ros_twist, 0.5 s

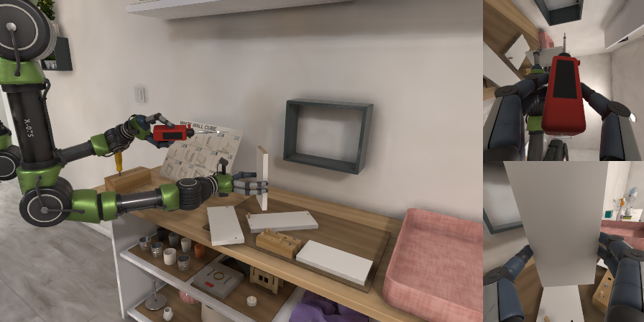R 571 -506 961, 68 -73 2, -73 -68 1, 93, tips 0 -54 145, 12 56 146, -12 56 147. L 475 -212 1095, 33 -94 -10, -20 -17 97, 35, tips 0 26 145, 12 -26 145, -12 -26 146. Base. Camera -206 -970 1314, 79 54 -30, 57 -82 1

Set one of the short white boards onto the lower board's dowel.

right_twist: {linear: {x: 0.000, y: 0.000, z: 0.000}, angular: {x: 0.00, y: 0.00, z: 0.00}}
right_gripper: {position: 0.078}
right_thumb: {thumb_x: 0.000, thumb_y: 0.000, thumb_z: 0.000}
right_index: {index_x: 0.000, index_y: 0.000, index_z: 0.000}
right_middle: {middle_x: 0.000, middle_y: 0.000, middle_z: 0.000}
left_twist: {linear: {x: 0.000, y: 0.001, z: 0.000}, angular: {x: 0.00, y: 0.00, z: 0.00}}
left_gripper: {position: 0.020}
left_thumb: {thumb_x: 0.000, thumb_y: 0.000, thumb_z: 0.000}
left_index: {index_x: 0.000, index_y: 0.000, index_z: 0.000}
left_middle: {middle_x: 0.000, middle_y: 0.000, middle_z: 0.000}
cmd_vel: {linear: {x: -0.010, y: 0.076}, angular: {z: 0.000}}
